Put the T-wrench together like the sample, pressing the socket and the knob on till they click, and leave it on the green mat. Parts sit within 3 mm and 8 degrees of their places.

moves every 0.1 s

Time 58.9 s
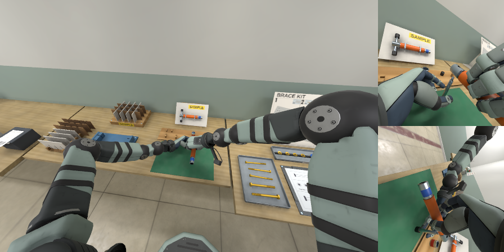C544 R507628344501592540401496511016t514525604i518552605m503553605r490550602e557531285 L507641360591535479478500402012t512478605i513443605m506464559r492467554e415585308

Lm500500502
Lr500500501
Lm500500502
Rt500521493r500499500
hold
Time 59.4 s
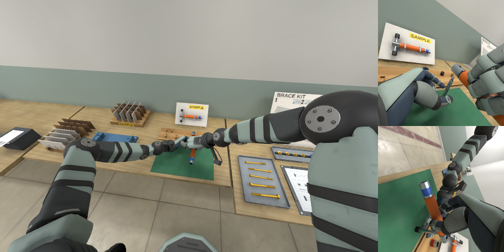C544 R507628344501592540401496511016t514524605i517552605m503553605r490549602e557531285 L507641360591535479478500402012t512478605i513443605m506464562r492466555e415585308

hold
R502499498
L502499498
hold
hold
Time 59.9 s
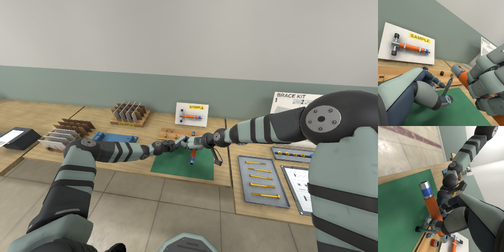C544 R507628344501592540401496511016t514524605i517552605m503553605r490549602e557531285 L507641360591535479478500402012t512478605i513443605m506464562r492466555e416585308

hold
R500499499
R500499499500499500500
R500500499500497500500
R500500499500497499500
R500502499500498499500
R500503499
